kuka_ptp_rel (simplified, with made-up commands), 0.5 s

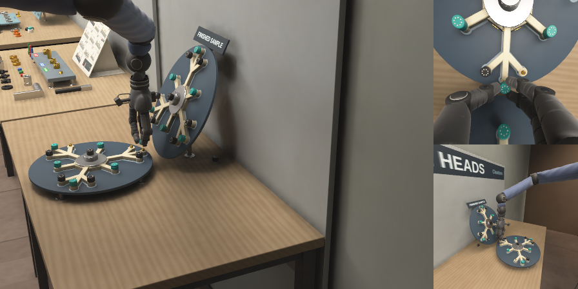R joints 79 64 -103 98 -64 -6 62, 692 -496 95, 3 6 -100, 49 87 7, 8, tips 0 -21 175, 15 9 177, -15 11 177. Torso joints 897. Base. Camera -594 -1781 822, 73 56 -39, 60 -80 -2

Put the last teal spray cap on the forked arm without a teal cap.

PTP_REL {A1 -2.17, A2 -0.77, A3 -0.17, A4 -1.64, A5 2.13, A6 -0.60, A7 -1.07}
GRIP(0.0)
